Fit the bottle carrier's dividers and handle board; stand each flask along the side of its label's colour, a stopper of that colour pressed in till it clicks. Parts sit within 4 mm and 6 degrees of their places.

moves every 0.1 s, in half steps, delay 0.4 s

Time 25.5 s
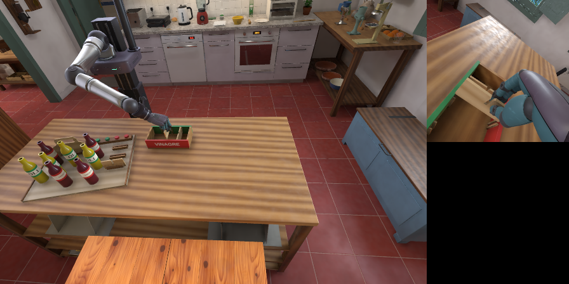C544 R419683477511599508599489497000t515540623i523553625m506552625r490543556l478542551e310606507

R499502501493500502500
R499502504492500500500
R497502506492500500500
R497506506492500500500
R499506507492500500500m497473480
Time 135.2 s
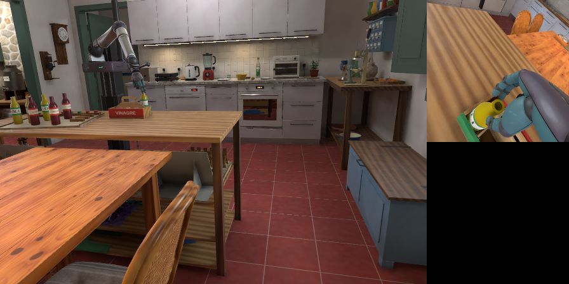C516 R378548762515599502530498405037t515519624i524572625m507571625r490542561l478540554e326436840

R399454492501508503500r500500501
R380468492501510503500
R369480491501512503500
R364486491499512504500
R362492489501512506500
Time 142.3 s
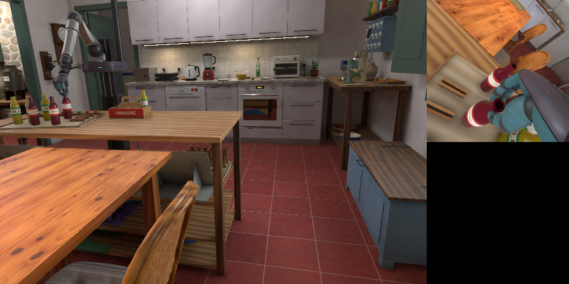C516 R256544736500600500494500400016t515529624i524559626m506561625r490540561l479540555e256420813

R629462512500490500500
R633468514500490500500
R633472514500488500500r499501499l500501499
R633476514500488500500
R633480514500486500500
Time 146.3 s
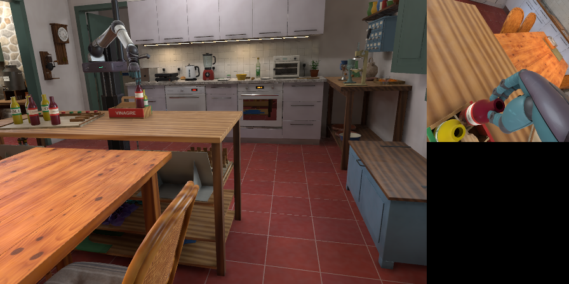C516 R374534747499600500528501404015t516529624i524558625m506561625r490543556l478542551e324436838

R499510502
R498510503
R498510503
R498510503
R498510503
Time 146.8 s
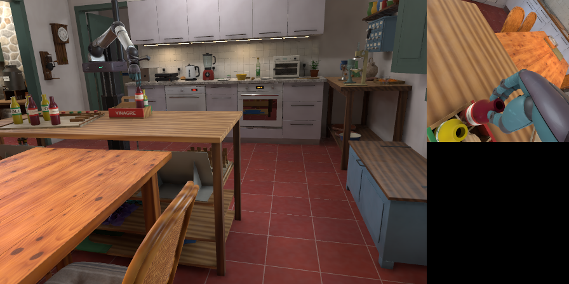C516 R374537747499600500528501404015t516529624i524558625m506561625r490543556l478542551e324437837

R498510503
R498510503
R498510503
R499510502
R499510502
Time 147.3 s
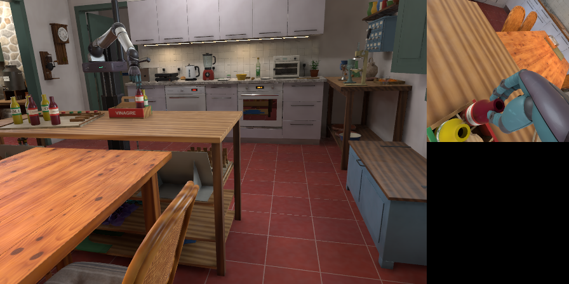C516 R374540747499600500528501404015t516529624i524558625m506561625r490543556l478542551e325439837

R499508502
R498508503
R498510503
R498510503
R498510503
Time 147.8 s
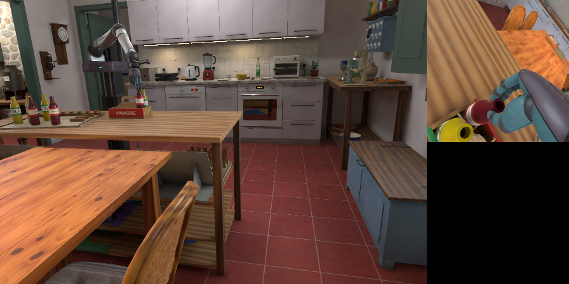C516 R374543747499600500528501404015t516529624i524558625m506561625r490543556l478542551e326442836

R499508502
R499510502
R499510502
R498510503
hold
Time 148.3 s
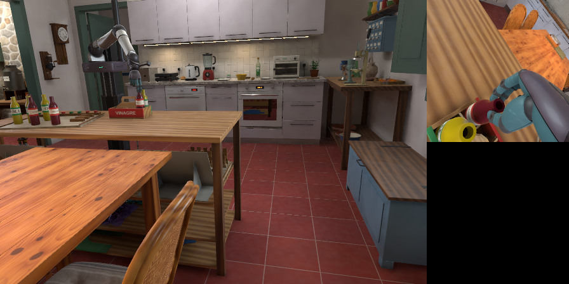C516 R374546747499600500528501404015t516529624i524558625m506560625r490543556l478542551e326444836

R498500503
hold
hold
R498500503t501511497i499493498m500495498
Rt500501500i500499500m500499500
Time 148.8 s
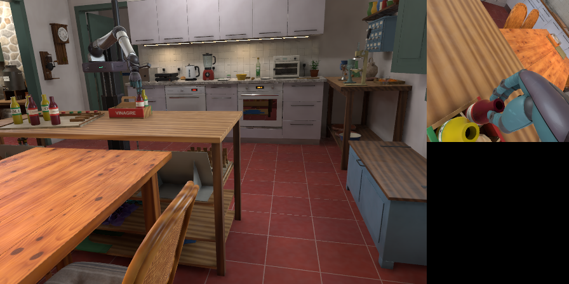C516 R374549747499600500528501404015t516529624i524558625m506560625r490543556l478542551e327446835

Rt500498500i500502500m500502500
Rt500496500i500504500m500504500
Rt500492500i500513500m500511500r500499502l500499501
R499496502m500510500r500499504l501497503
R499484502t500498500i499508500m500506500l500499504
R496466502t499499500i499504500m500503500r500499506l500499503
R488444499l501499506
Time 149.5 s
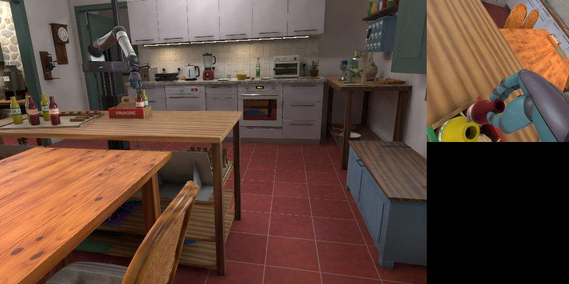C516 R374549747499600500528500404020t516526624i524560625m506563625r490543556l478542551e327446835

R476430496r500499505
R453428488r500500502
R429438481r500500502
R404452471500502500500
R384466465
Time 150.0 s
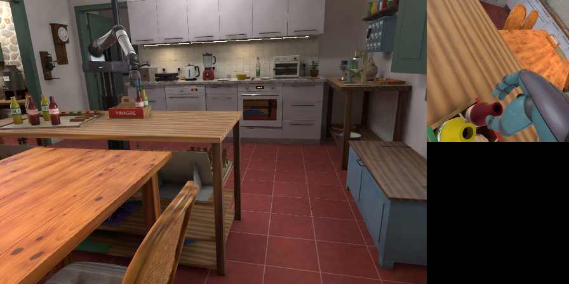C516 R374545747499600500528500404037t515520624i523573626m506573625r490541563l478540556e326443836

R374476461
R368484460501502498500
R369488458501504498500
R368490457
R369492458498504499500
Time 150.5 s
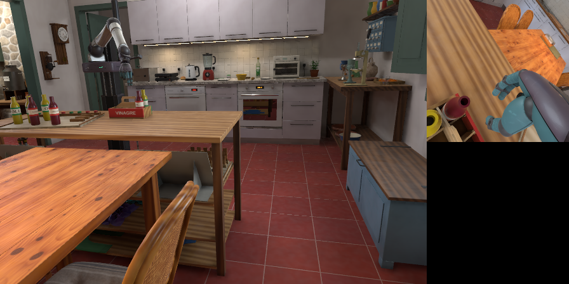C516 R359533742499600500527500404038t515520624i523573626m507573625r490540566l479539559e316430833

R369494455
R369494455
R369496455500504500500
R369496455
R371496455500504500500
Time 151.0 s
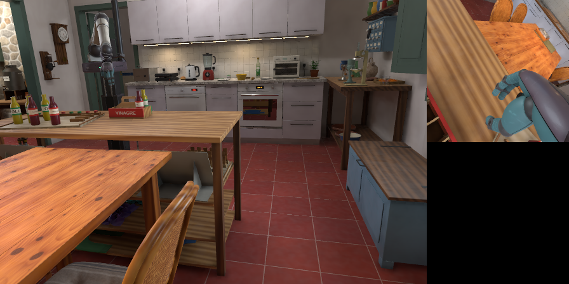C516 R332531732500600500525500403038t515520624i523573626m507573625r490541566l479539559e298423823

R370498453
R370500453
R369502455498504499500
R368506457
R369508458
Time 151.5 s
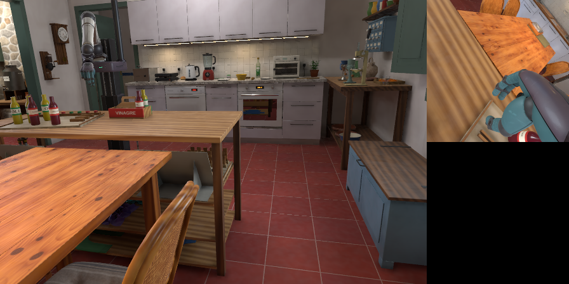C516 R305530722500600500523500403038t515520624i523573626m507573625r490541566l479539559e278422815

R369512458500502500500
R370516461500502500500
R373520463500504500500
R390526470
R410530476
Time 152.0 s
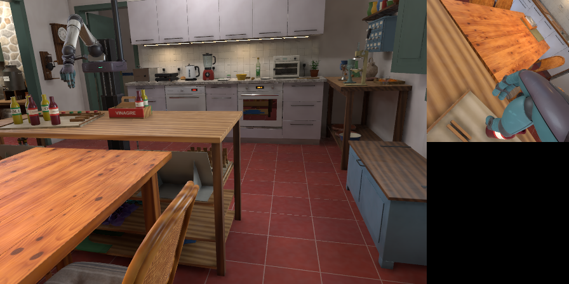C516 R278531712500600500521500402038t515520624i523573626m507573625r490541566l479539559e257427809

R441532484
R466532494
R487522498
hold
hold
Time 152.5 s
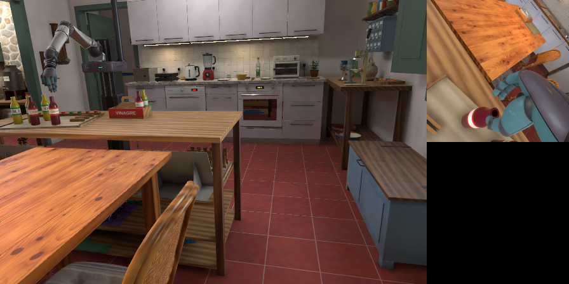C516 R254536704500600500520500402038t515520624i523573626m507573625r490541566l479539559e241437806

hold
hold
R501510503
R501522503t500505500i500494500m500495500
R501532503
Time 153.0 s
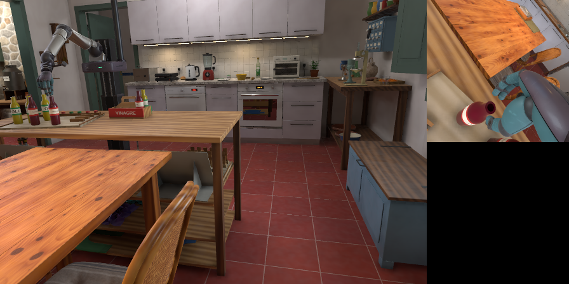C516 R250541703500600500519500402038t515520624i523573626m506573625r490541566l479539559e238442805

R501534503t500505500i500494500m500495500
R499528504t500504500i500494500m500495500
R499522504t500504500i500494500m500495500
R498512503t500504500i500494500m500495500
Rt500505500i500494500m500494500
Rt500499500m500494500
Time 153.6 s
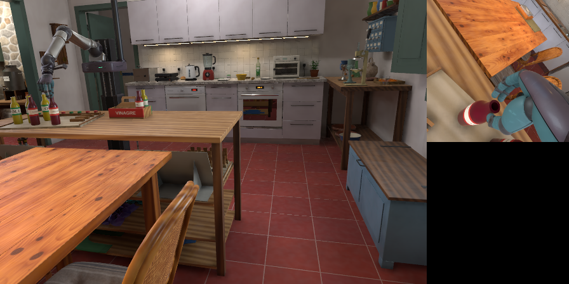C516 R250545703500600500519500402028t515524624i523567626m506568625r490541566l479539559e238445804

Ri500499500m500497500
Rt501510497i499495498m500497498r500500499l500500499
Rt502521494i499492496m499494496r500500497l500500498
Rt502523493i498490496m499492496l501500497
Rr500500497
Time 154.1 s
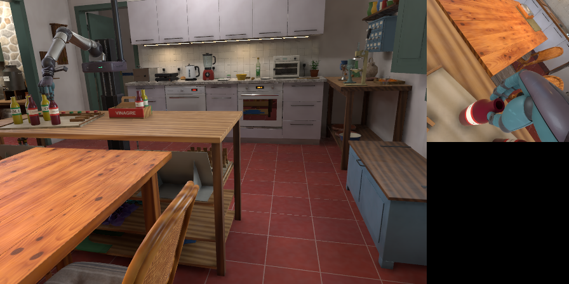C516 R250548703500600500519500402019t515527625i524561626m507561626r490541566l479539559e238447803

Ri498489497m500491496r500500497l501501497
R499496502
R501484503r500500497l500500498
R504468505r500500497l500500498
R518450509t502522493i498489496m499490496l500500498
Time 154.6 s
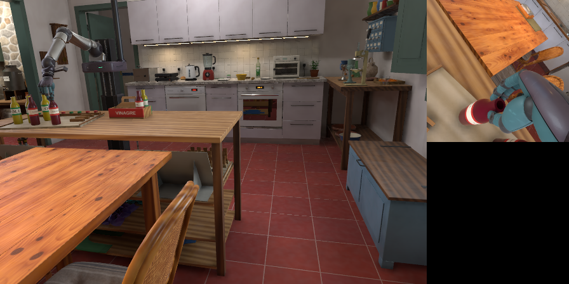C516 R250549703500600500519500402016t515529624i523560625m506561625r490540563l479539557e238447803

R538436518t502523492m499490495r500501497l500501498
R568434529
R593438541l500501499
R614448550
R623456557t503522493i498488495m499489495r500501499l500501499
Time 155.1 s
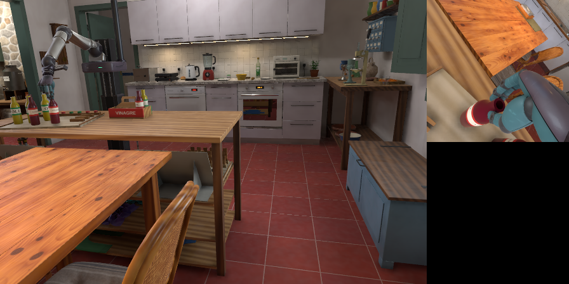C516 R251545703500600500519500402016t515529624i524559626m507561625r490540559l479540553e238444804

R627464559498498499500
R628468560
R630472561
R630476561
R632478562
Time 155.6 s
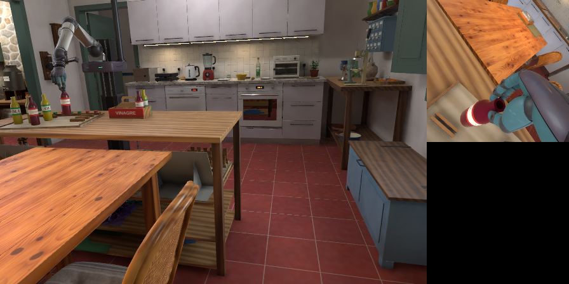C516 R270534711500600500519500402015t514529624i524559626m506561625r490541557l478541551e252429808

R630480561500498500500
R630482561
R630482561
R632484562
R632484562
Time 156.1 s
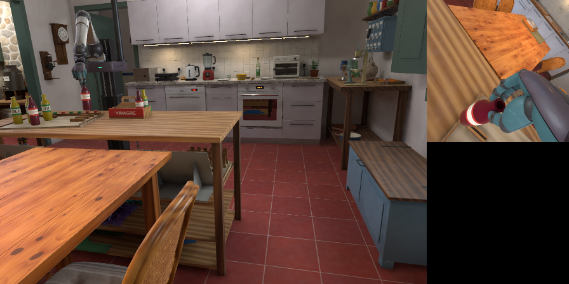C516 R298529723501600499520499402015t514529624i525559625m505561625r490542556l478541551e274419816

R632486562500498500500
R631490559
R625496558
R617500555
R599506547
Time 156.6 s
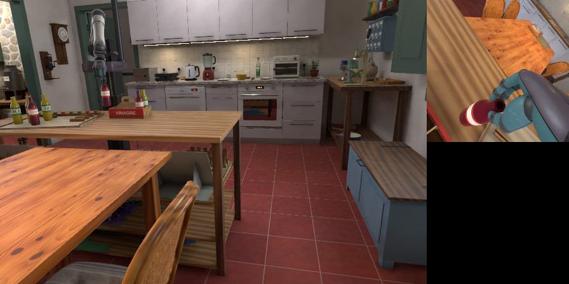C516 R325527736501600499521499402015t514529624i525558625m505561625r490542556l478541551e297417827

R578512535
R548520522
R524524514t504523492m500489495r499501499
R509518508
hold
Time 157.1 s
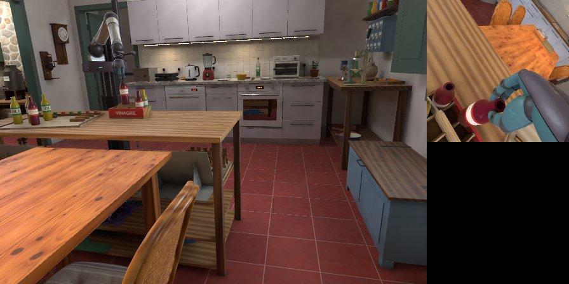C516 R351527747501600499522499402015t514529624i525558625m505561625r490542556l478541551e315421839

hold
hold
hold
R498496506
R499496509
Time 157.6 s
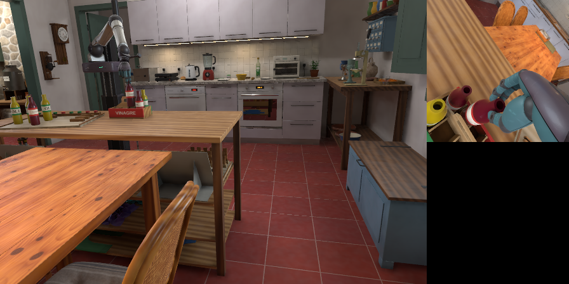C516 R358532750501600499522499402015t515529624i525559625m506561625r490543556l478541551e320426841

R499498509
R500498507
R499500504
R498502503
R498504503
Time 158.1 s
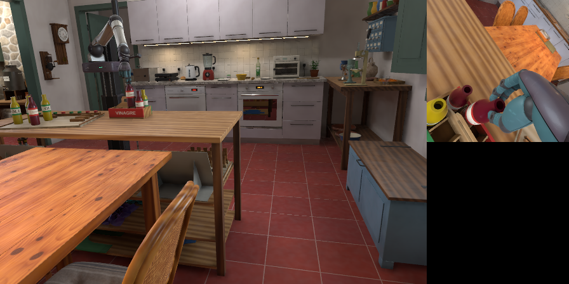C516 R358532750501600499522499402015t515529624i525559625m506561625r490543556l478541551e320426841

R498506503
R498510503
R499510502t504523492i497488495
R499510502
R499510502
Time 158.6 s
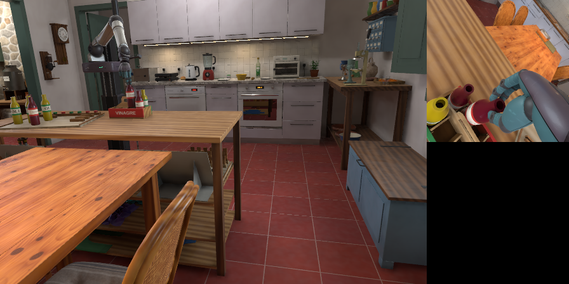C516 R358533751501600499522499402015t515529624i525559625m506561625r490543556l478541551e320426841

R498510503
R498510503
R498510503
R498510503
R498510503
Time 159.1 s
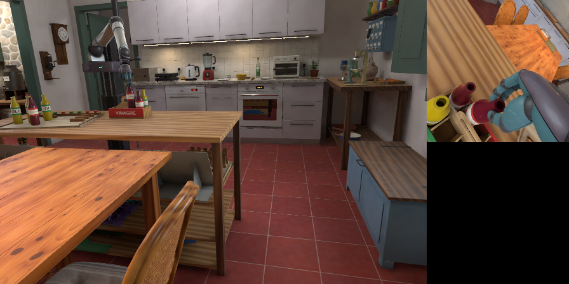C516 R358536751500600499522499402015t515529624i524559625m506561625r490543556l478541551e321428841

R498510503
R499510502
R499508502
R499508502
R498510503
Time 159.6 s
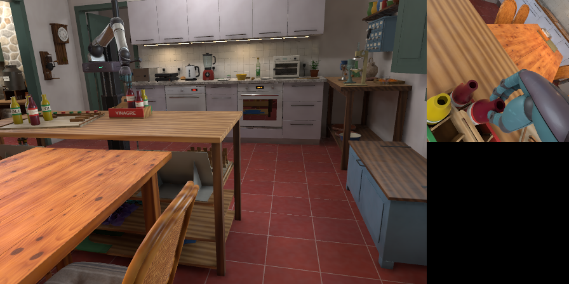C516 R358539751500600499522499402015t515529624i524559625m506561625r490543556l478541551e322430840

R498510503
R498510503
R498510503
R498510503
R498510503
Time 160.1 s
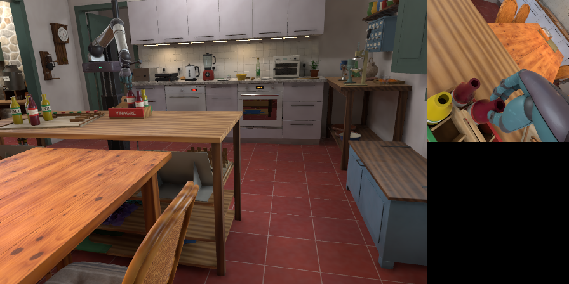C516 R358542751501600499522499402015t515529624i524559625m506561625r490543556l478541551e323432839

R499510502
R499510502
R499510502
R498510503
R498508503
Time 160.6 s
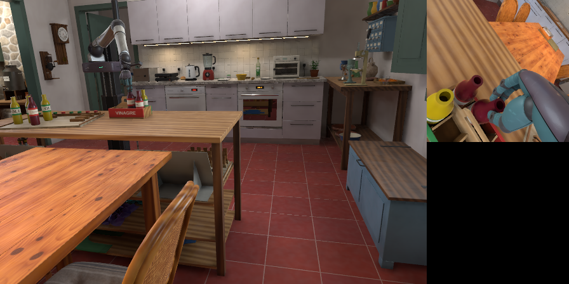C516 R358545751501600499522499402015t515529624i524559625m506561625r490543556l478541551e324434839

hold
R499500502
hold
hold
hold
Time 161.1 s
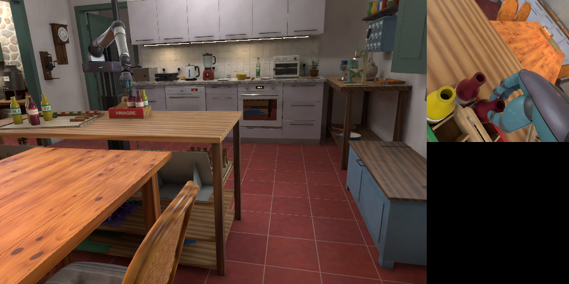C516 R358548751501600499522499402015t515529624i524559625m506561625r490543556l478541551e324436838

R498498503t502517495i497490497m500492497
R498500503t501506499i499497499m500497499
Rt500499500i500501500m500501500
Rt500497500i501503500m500503500
Rt500495500i500505500m500505500
R498496503t500499500m500502500r500499502l500499501
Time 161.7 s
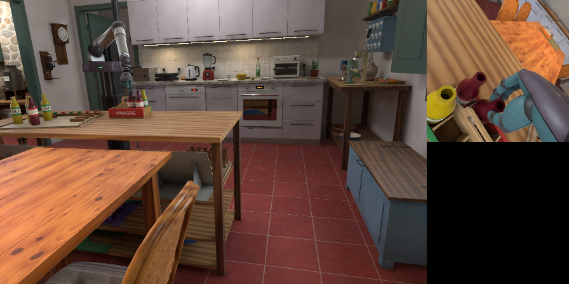C516 R358549751501600499522499402016t515529624i524559625m506561625r490543556l478541551e325437838

R498482503t500494500i500510500m500508500l501498502
R496464502i500511499m500508500r500498506l501498505
R486440503i500508500r500499504
R473424501i500503500
R445424499498502499500i500499500r500500502l500500502
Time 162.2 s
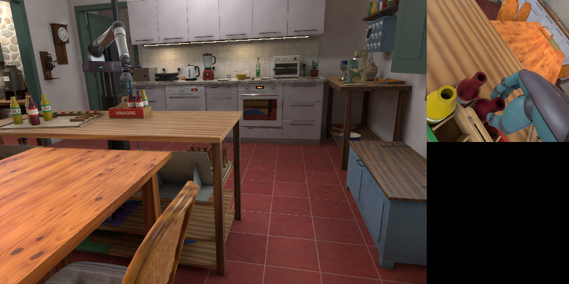C516 R358549751501600499522499402025t515525624i524565626m506565625r490542556l478541551e325437838

R415434498500506500500r500500502
R387452496500510500500r500500502l500500502
R368466496500512500500r500500502
R358480496500512500500r500500502l501500502
R355486494500514500500r500500502
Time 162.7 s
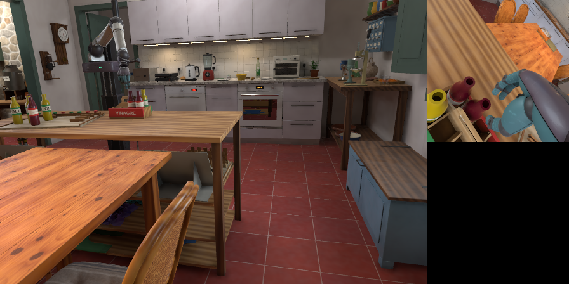C516 R354538750501600499522499402038t515520624i524574625m506573625r490541561l479539556e320428839

R355492494500516500500
R355494494500516500500r500499501l500500501
R354498496502516501500
R354500496502516501500
R352500494500518500500
